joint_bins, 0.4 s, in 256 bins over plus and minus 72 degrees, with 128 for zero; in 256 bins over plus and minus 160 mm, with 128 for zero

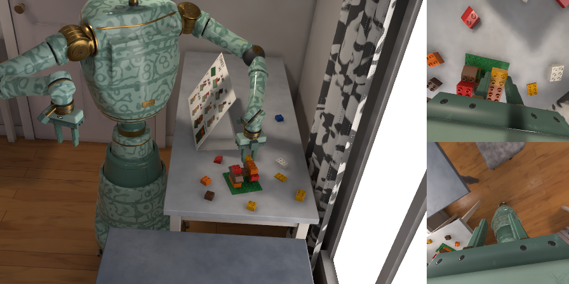R joints -9 77 22 133 133 -131 -41, 303 -399 310, 0 0 -100, -81 -59 0, 45. L joints 71 38 -95 79 98 -81 46, 499 252 83, -1 1 -100, 36 93 0, 30. Torso joints 377. Base. Camera 1537 -829 1265, -61 52 -60, 61 79 7

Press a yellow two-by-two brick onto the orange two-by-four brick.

128 128 129 128 128 128 128 105 128 128 128 128 128 128 128 105 128 128 128 128
